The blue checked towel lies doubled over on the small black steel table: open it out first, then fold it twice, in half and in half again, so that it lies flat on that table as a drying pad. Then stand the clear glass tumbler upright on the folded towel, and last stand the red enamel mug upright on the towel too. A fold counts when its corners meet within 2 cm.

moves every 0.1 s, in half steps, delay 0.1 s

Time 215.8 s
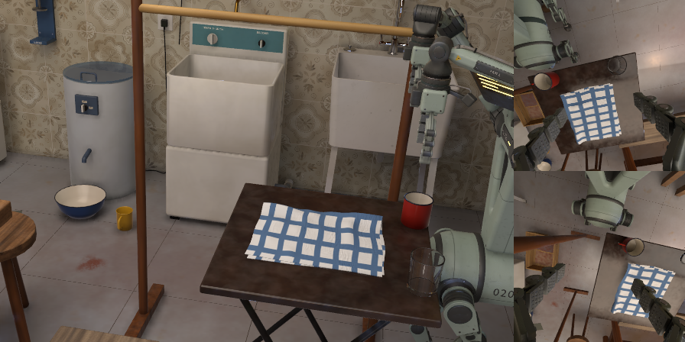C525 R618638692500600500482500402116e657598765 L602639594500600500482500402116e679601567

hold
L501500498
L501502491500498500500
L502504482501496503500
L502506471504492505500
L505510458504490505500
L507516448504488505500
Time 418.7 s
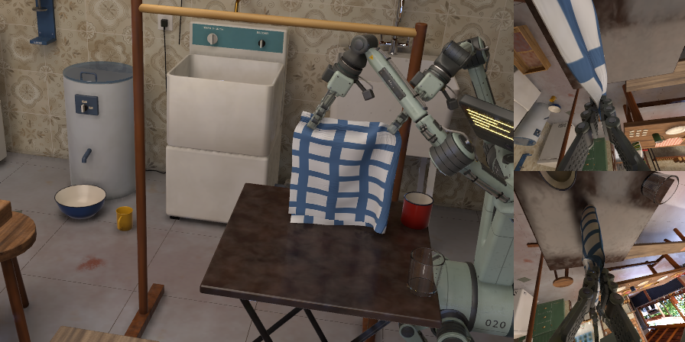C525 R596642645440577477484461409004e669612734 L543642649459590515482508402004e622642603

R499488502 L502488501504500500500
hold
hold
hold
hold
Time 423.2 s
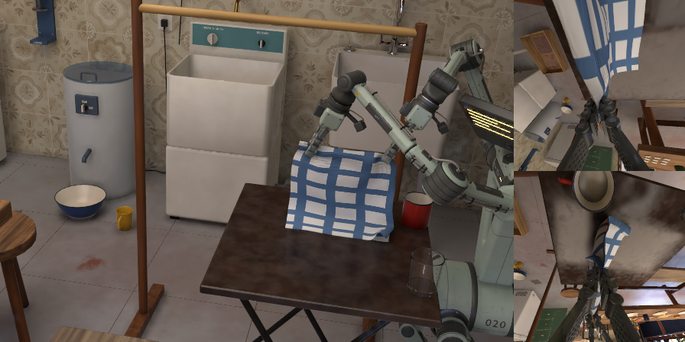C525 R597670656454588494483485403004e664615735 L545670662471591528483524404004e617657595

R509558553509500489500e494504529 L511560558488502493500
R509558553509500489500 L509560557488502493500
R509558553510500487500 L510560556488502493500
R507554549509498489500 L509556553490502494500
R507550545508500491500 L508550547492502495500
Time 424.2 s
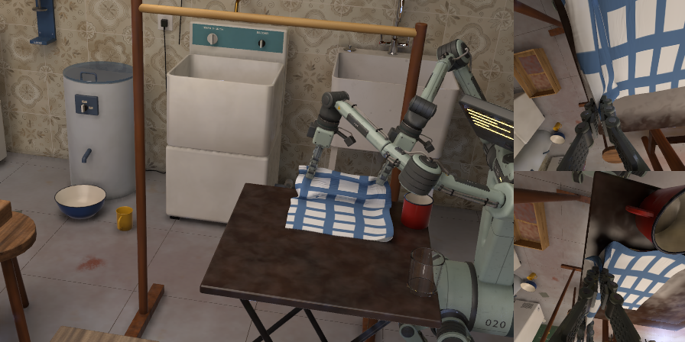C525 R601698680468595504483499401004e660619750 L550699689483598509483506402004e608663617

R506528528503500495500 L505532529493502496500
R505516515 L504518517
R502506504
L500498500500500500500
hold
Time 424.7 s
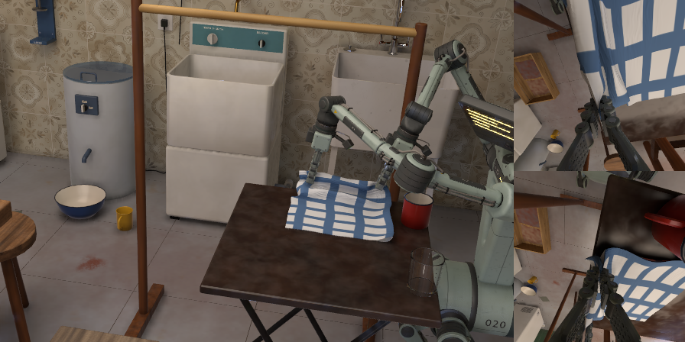C525 R602702684470595505483500401004e659620753 L551704693485599506482504402004e607665621

hold
hold
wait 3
Re512488489
Re529474473
Re539468463
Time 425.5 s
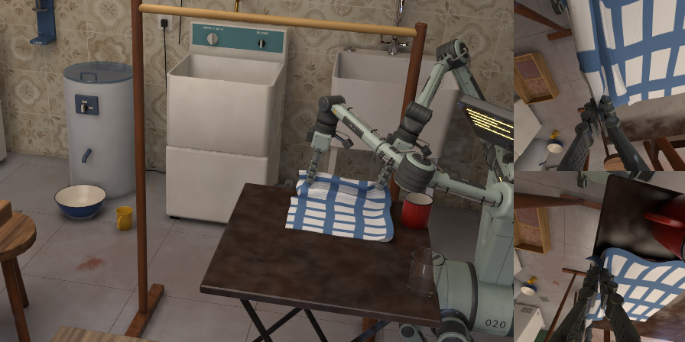C525 R602702684470595505483500401004e662617750 L551704693485599506482504402004e607664621

Re541470460
Re531478470
hold
hold
hold
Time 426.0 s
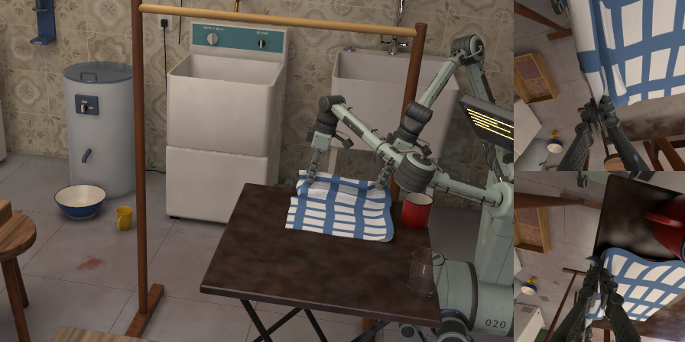C525 R602702684470595505483500401004e668613744 L551704693485599506482503402004e607664621

R499502502 L502502501
R500510507e489508514 L502510508498500499500
R502518515e480514528 L501520517495500497500
R503522518499500497500 L502524523493500496500
R503522518 L503524518495500497500
R503520514499500497500 L502522513498500496500
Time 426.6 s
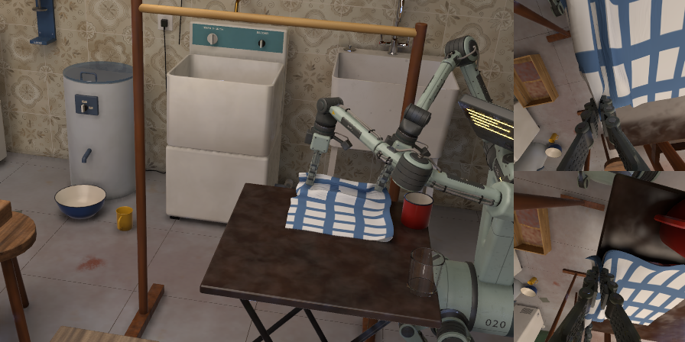C525 R603706687471596505483500401004e665615749 L551708697487599503482501402004e606666627

R500516507499500497500 L502520508
R498512496499500497500 L501516498499500497500
R500510486 L497512486
R498506480501500498500 L496508481
R496502481499500497500 L497504479e502496482
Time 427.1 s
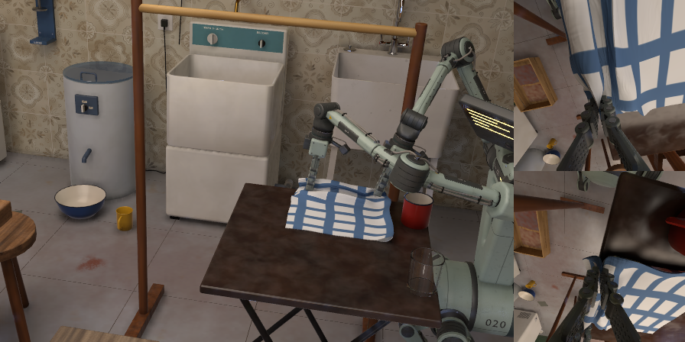C525 R603710687473596505483500401004e663617747 L551712696489599502482500402004e606668626

R494502480499500497500 L495506478
R494500482499500497500 L495506478
R496500491 L497506486
hold
hold
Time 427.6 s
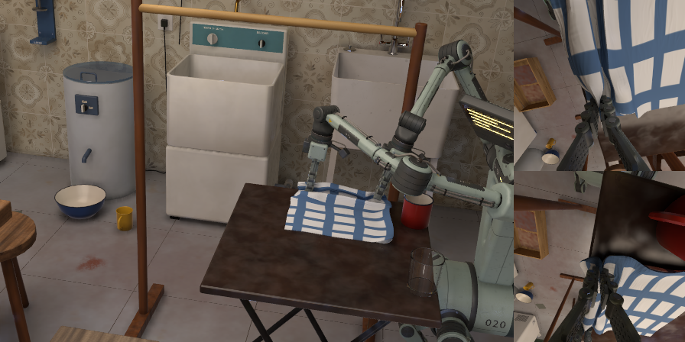C525 R602710683475597505483500401004e660618745 L550712692489599502482500402004e606668623

hold
R497500493497500501500 L499506494498500499508
R496498488494500501500 L498506492498500499516
R496498488493500500500 L497506489
R497498486493500500500 L499504490500500500524
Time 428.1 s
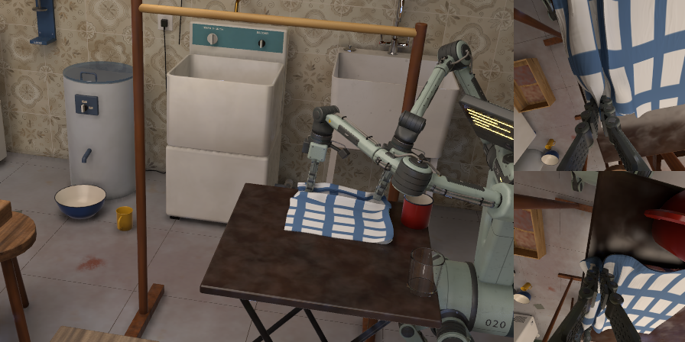C525 R601710681474597501483497402004e660618746 L550712690489599502482500402004e606668622

R495498485493500500500e501500498 L499504490
R495498485493500500500 L496502491498500499527
R497498486493500500500 L496504491
R497498486493500500500 L498504492500500500512
R497496486494500501500 L499504490
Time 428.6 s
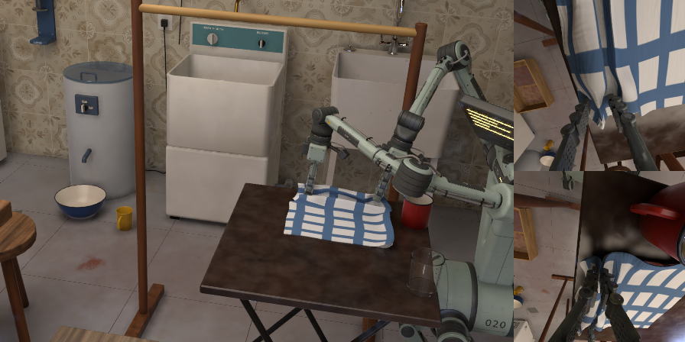C525 R600709677474596495483490402004e659619746 L550713688490599502482500402041e606668620

R497498486494500501500 L497504489500500500510
R495498485493500500500 L497504489
R495498485493500500500 L496504491499500502510
R497496486493500500500 L498504492
R497496486493500500500 L498504492498498499511
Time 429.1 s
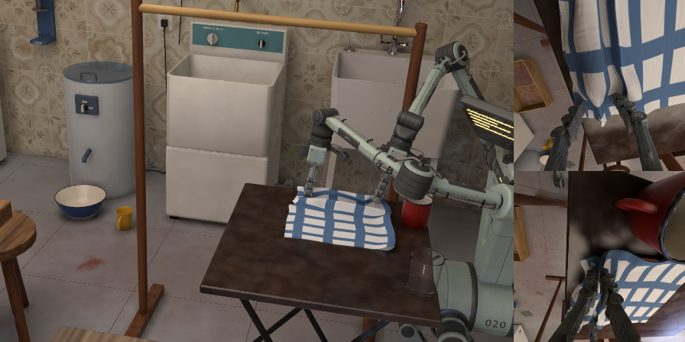C525 R599708673473596489483484403004e658620747 L549713686489599501482499402060e606668618

R495498485493500500500 L498504492
R497500486493500500500 L498504492500500500500
R498500492
L499502497
hold
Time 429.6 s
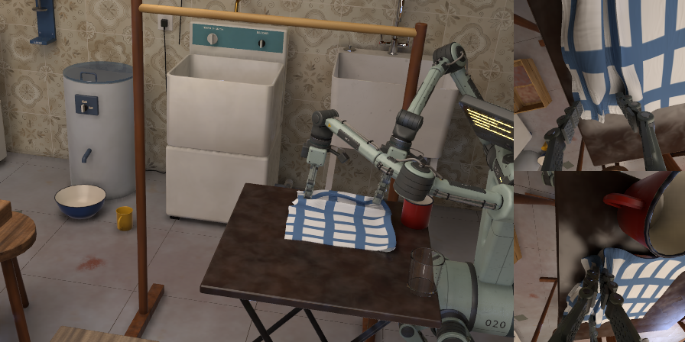C525 R598708670473595485483479404004e657621747 L549713684489599501483499402068e606669617

R500500500
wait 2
L500504500
L500506500498500499500
hold
L500506500500500500506
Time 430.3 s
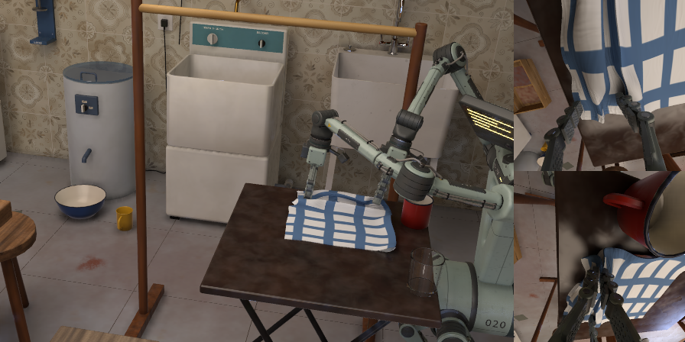C525 R598708670473595485483480404004e657621747 L549713684489599500483498402068e606669618

L499508497
L499508494500500500512
L498510492
L497510493
hold
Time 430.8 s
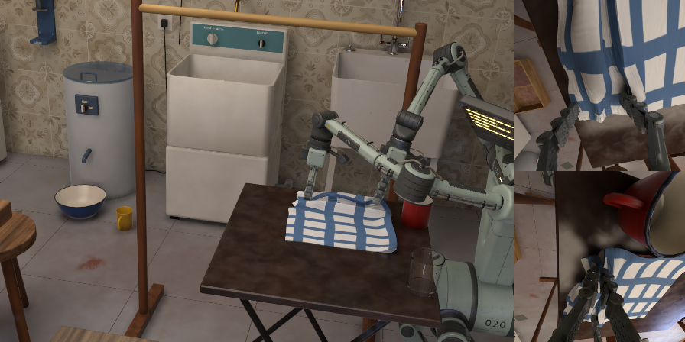C525 R598708670473595485483480404004e657621747 L548714683489599500483499402080e606669616

L499506497
hold
hold
hold
L499508497497500501505
L499510494498500499511
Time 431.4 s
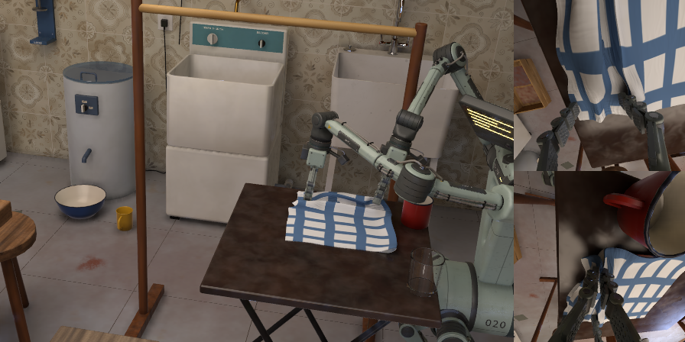C525 R598708670473595485483480404004e657621747 L548714682489599500483498402080e607669616

L498512492498500499500
L496514491498500499517
L496516491
L497514493
hold
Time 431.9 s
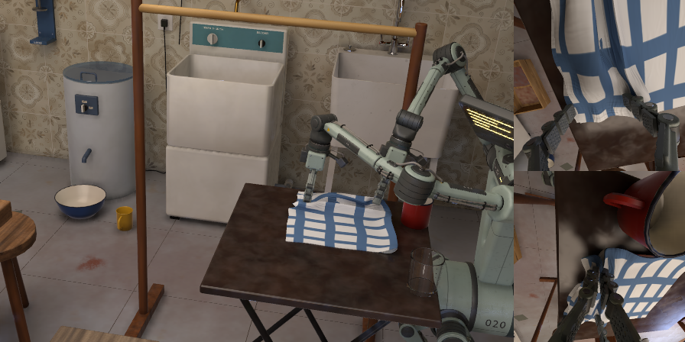C525 R598708670473595485483480404004e657621747 L548716681490599501483499402097e606670615

hold
hold
L499510494497500501505
L497512493497500501511
L496514491
L496516491
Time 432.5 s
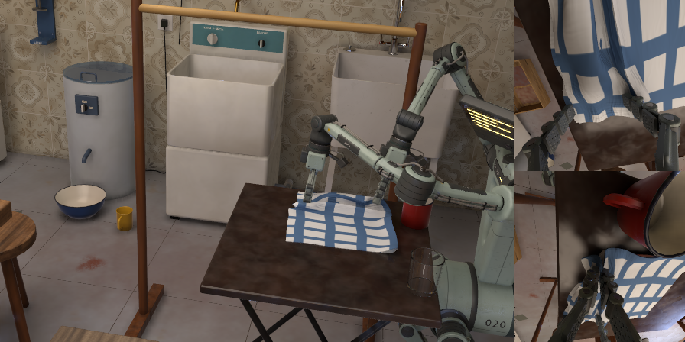C525 R598708670473595485483480404004e657621747 L548716680489599501483499402098e607670614

hold
hold
hold
hold
L498502499507500500500
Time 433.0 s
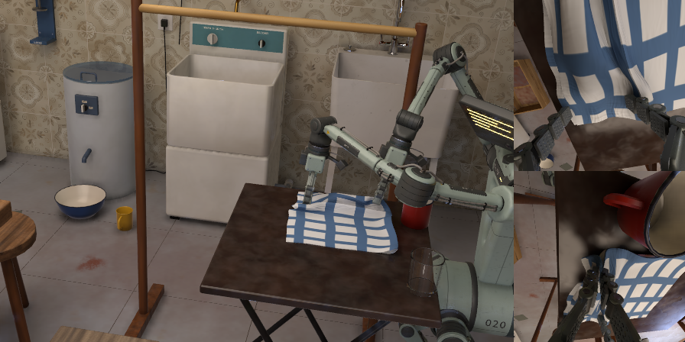C525 R598708670473595485483480404004e657621747 L548717679490599501483499402109e607671614

L498496499513500498490e504502479
L499490494511502497490
L500486493506502499469
L499488490503500499500
L500490493
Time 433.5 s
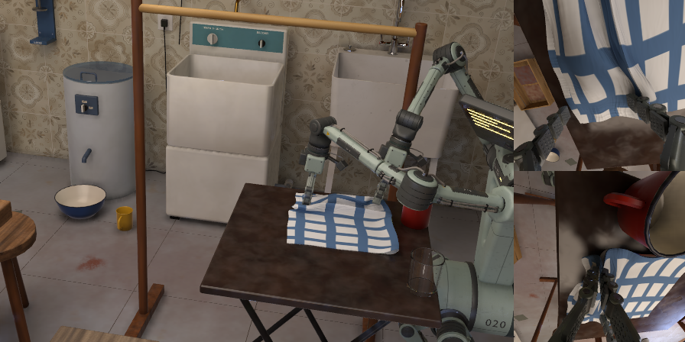C525 R598708670473595485483480404004e657621747 L548715678491599508482506402108e607671609

hold
hold
L500502500
hold
hold
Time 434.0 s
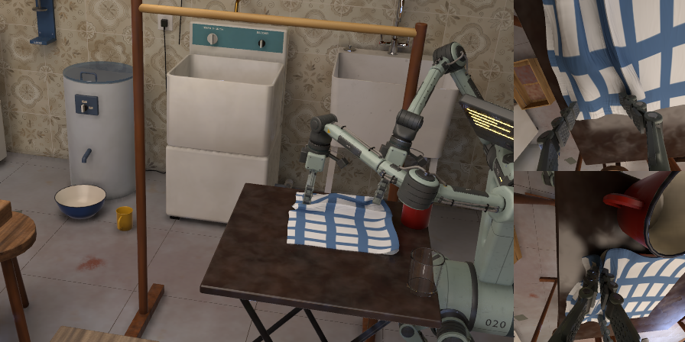C525 R598708670473595485483480404004e657621747 L548713677491599508482506402079e608670609

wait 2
L498506499500500500496
L498508499497500501500
L498508499494500501500
L499508502492500502500
L498506499494500501490
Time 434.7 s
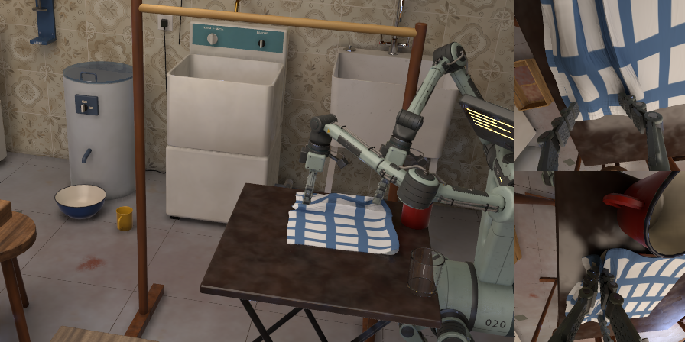C525 R598708670473595485483480404004e657621747 L547713677490599504482503402076e607670611

L499506497500500500490
L500506493503500499490
L498506492501500498490
L499506494501500498490
L499508494
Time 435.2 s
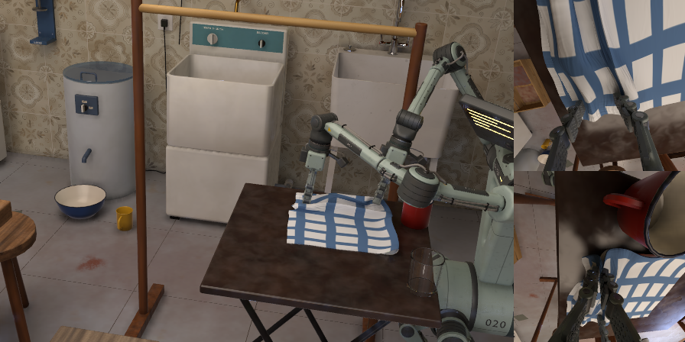C525 R598708670473595485483480404004e657621747 L547713675490599503483501402055e608669610

hold
hold
hold
L500508500503500499500
L500508500504500500490
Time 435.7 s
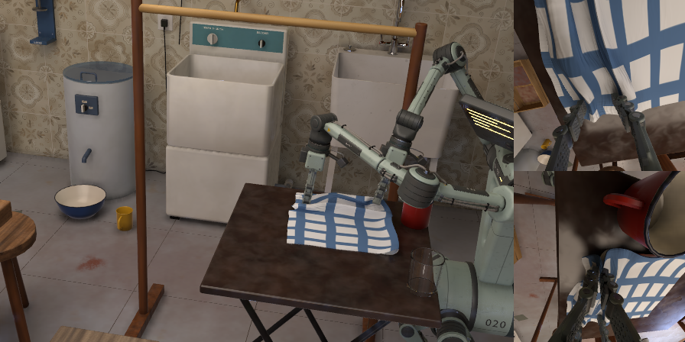C525 R598708670473595485483480404004e657621747 L547712675490599503483502402052e608669610

L499506494
L499506490504500498490
L497506489
L497504489
L499506494500500500490
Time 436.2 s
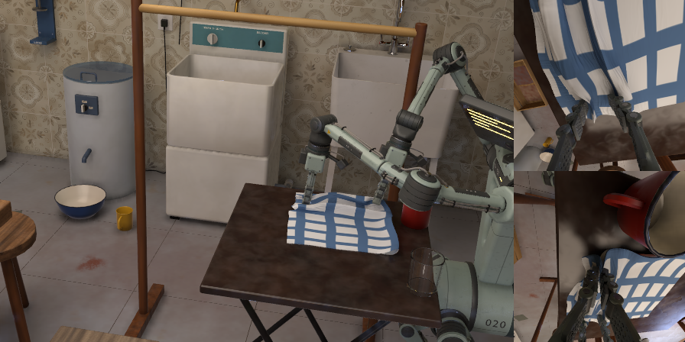C525 R598708670473595485483480404004e657621747 L547712672490599506482504402042e608670607

L499506497500500500490
hold
hold
hold
hold
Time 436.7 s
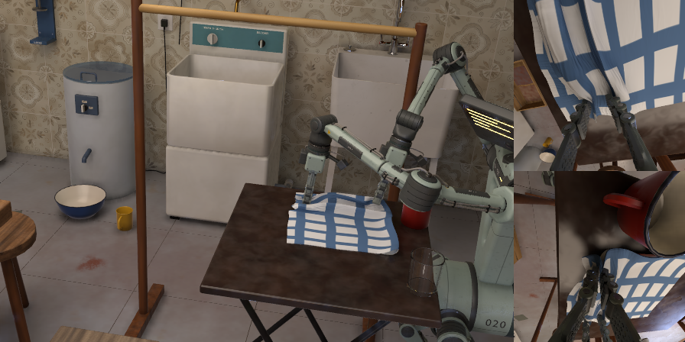C525 R598708670473595485483480404004e657621747 L547712672490599505482504402033e608670607

hold
L498504499510500499500
L498502499518500497510
L499504502514500497500
L502504508504500498520
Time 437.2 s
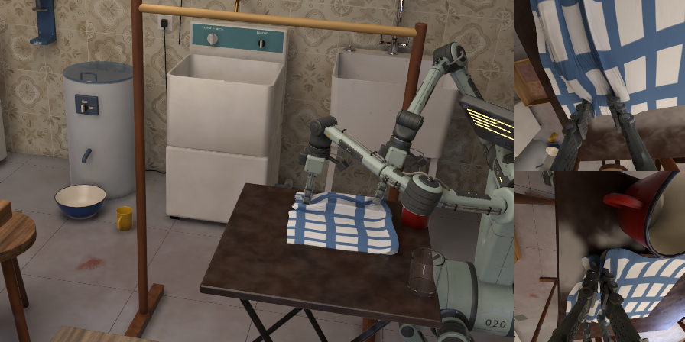C525 R598708670473595485483480404004e657621747 L547712672491599514483512402033e609672604

L502506513
L502508513497500501500
hold
L499508502
L499508502494500501500
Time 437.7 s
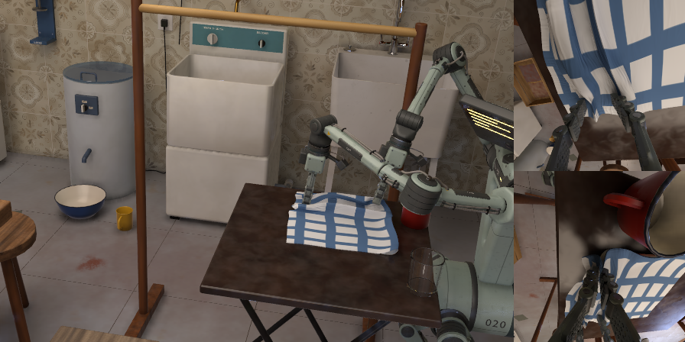C525 R598708670473595485483480404004e657621747 L547712674491599512483511402053e608671606

L500510504487500502500
L501512506485500502500
L501512503485500502500
L499510502490500501500
hold
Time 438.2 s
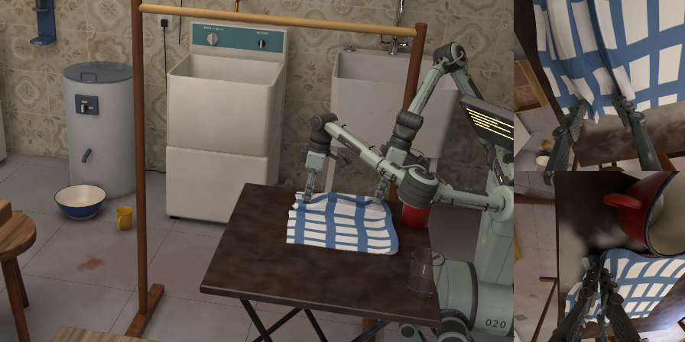C525 R598708670473595485483480404004e657621747 L547713675489599500483499402053e607669611

hold
L499504497513500498500e505504477
L499502497523500498516
L501504503515500498500
L500508514
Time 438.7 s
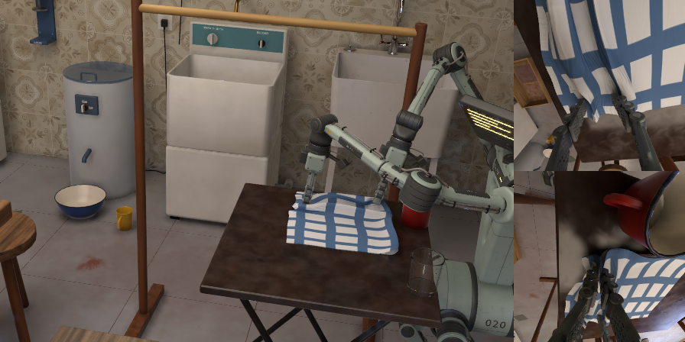C525 R598708670473595485483480404004e657621748 L547712675490599511483509402053e608671607

L502510513
L500512504
L499510502496500500500
L501510503490500501500
L500512504487500502500
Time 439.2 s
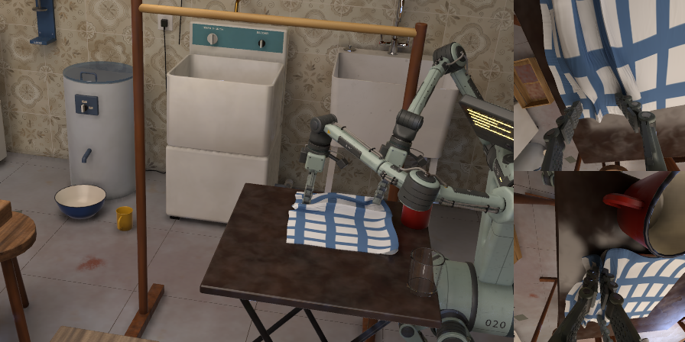C525 R598708670473595485483480404004e657621747 L547713676490599506483505402069e608670609

L501512503487500502506
L500512500492500502500
L499512494497500501512
L498512492
L497514493
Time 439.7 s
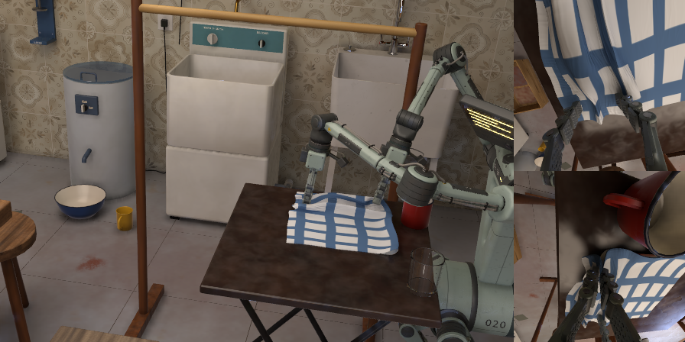C525 R598708670473595485483480404004e657621748 L547714676489599500483498401079e607670612

L498510496
hold
hold
hold
L498506499503500499497
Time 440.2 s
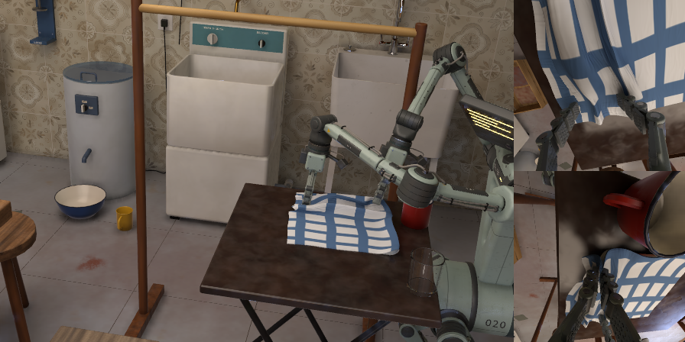C525 R598708670473595485483480404004e657621748 L547714675489599501483499402081e607670611

L499504497506500499490
L500502496506500499500
L499500494
L498498492
L500498493500500500490
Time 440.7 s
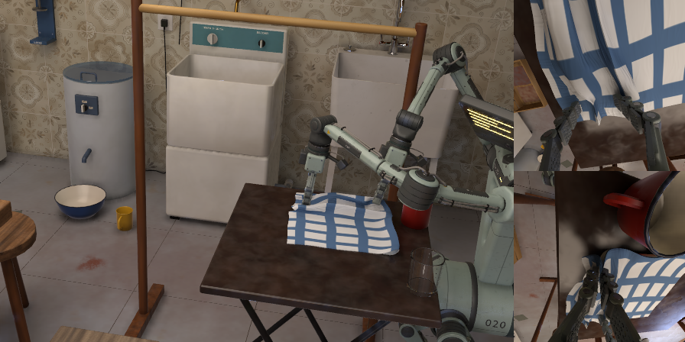C525 R598708670473595485483480404004e657621748 L547714674490599504483502401071e608670609

L500500496500500500490
L500502500500500500490
hold
hold
hold
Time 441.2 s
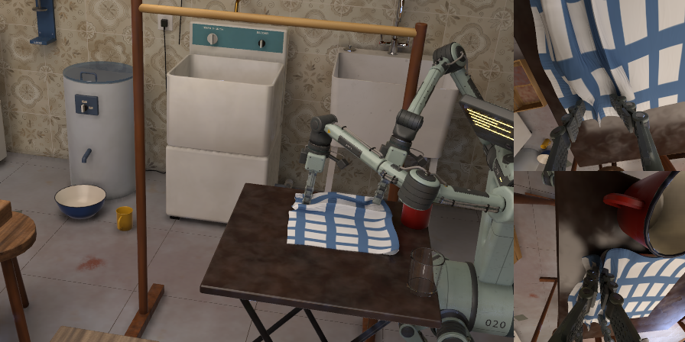C525 R598708670473595485483480404004e657621748 L547713673490599503483501401057e608670609

L500506500
L498508499500500500490
L498506496500500500490
L499506494500500500490
L498508492500500500490
L499506490500500500490
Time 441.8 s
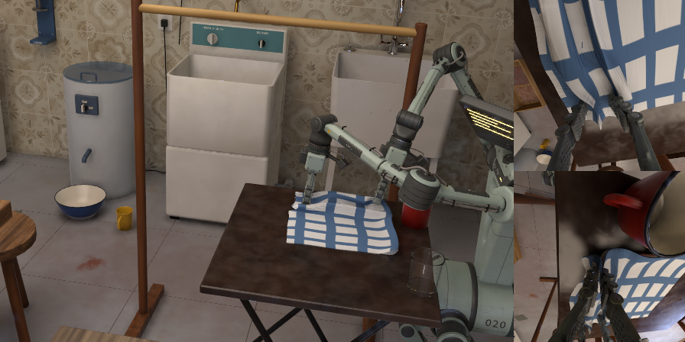C525 R598708670473595485483480404004e657621748 L547713672489599503483501401047e608670608

L497506489500500500490
L497506489
L499506494498500499490
hold
hold
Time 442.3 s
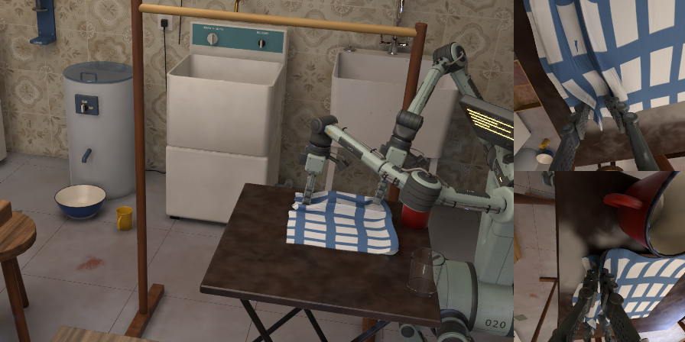C525 R598708670473595485483480404004e657621748 L546713670489599503483501401033e608670607

hold
hold
hold
hold
L499506494501500498490
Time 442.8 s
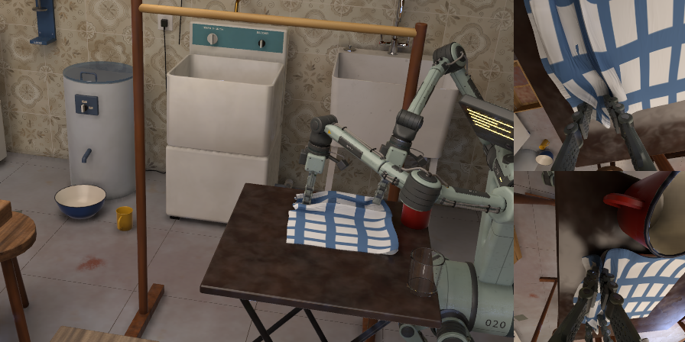C525 R598708670473595485483480404004e657621748 L546713670489599502483500401029e608670607

L498506492501500498490
L497506489500500500490
L497506489500500500490
L497508489500500500490
L496508491500500500491e503496492
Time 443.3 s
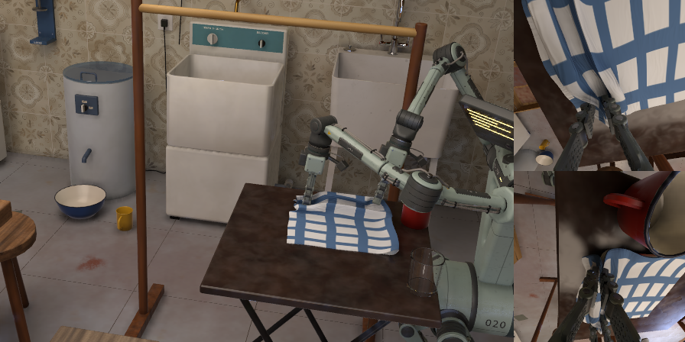C525 R598708670473595485483480404004e657621748 L546712668490599503483501402017e609670605

L497508493500500500493
hold
hold
hold
hold
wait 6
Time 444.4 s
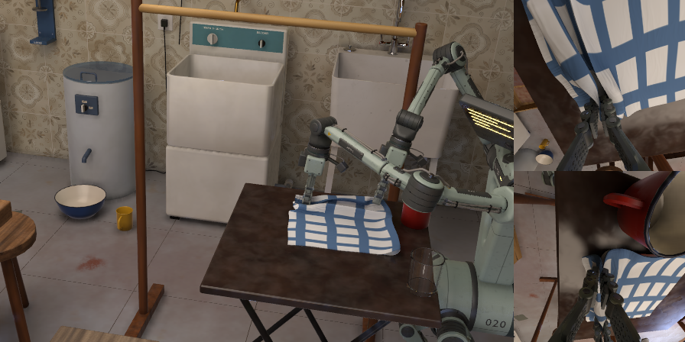C525 R598708670473595485483480404004e657620747 L546713667489599503483501402005e609670605

hold
hold
hold
hold
hold
hold
hold
L498508499
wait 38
R500482500502500501500 L501486503502500501500
R500462500503500502500 L501460506502500504500
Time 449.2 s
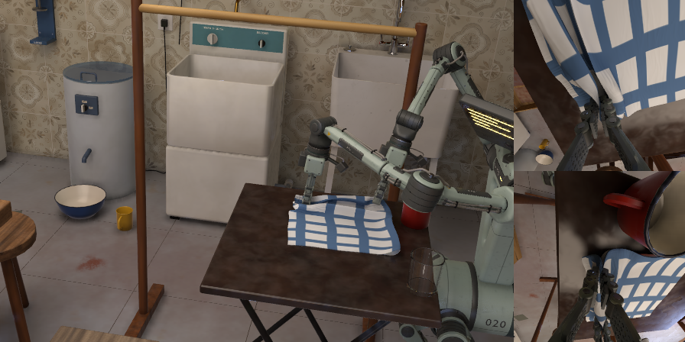C525 R598707670473595485483480404004e657620747 L546712667489599503483501402005e609669605

R502446501504502505500 L502438508504500505500
R502440504506502506500 L503428511504500505500
R502438504506500506500e529480495 L502428513506500506500
R502436504506500506500e531482496 L502428515507500507500
R503434507506502506500e529482495 L503428514509498508500
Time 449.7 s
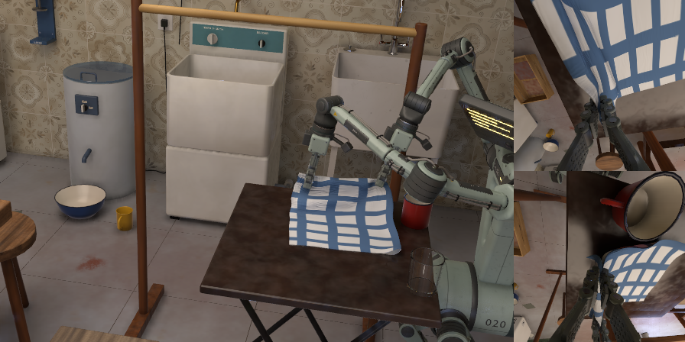C525 R599690671468594490483484403004e664615747 L546693670484598508483505402005e611662607

R502432508506502509500 L504428517509498508500
R502432508506502509500 L504428519511500509500e510468506
R502432508507502507500 L504430519511500509500e512468507
R503430507507500507500 L504430519511498509500e511470509
R505430508506500509500e507496504 L504430519511498509500e510472511
